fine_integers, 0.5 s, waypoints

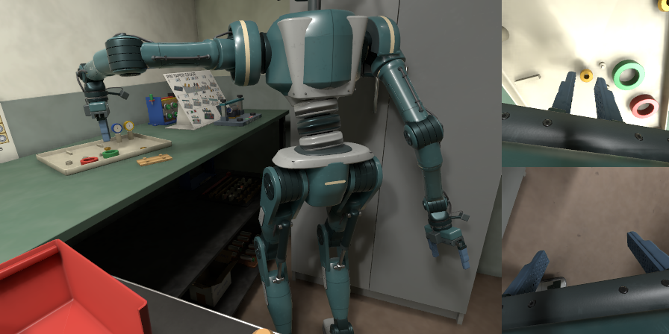R -155 -444 494, -27 -21 -94, -96 -5 29, 110. L 187 678 963, 0 -1 -100, -98 -18 1, 27. Base. Camera -870 368 1181, 93 -16 -34, -19 -98 -5
-15539,-44430,49374,20540,-18903,-830,11000,18735,67849,96300,24031,-20069,75,2740,0,0,0

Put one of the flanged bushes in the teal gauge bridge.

-15554,-44422,49386,20538,-18903,-834,11000,18380,68310,95276,24214,-19988,-24,2740,-10,-7,2
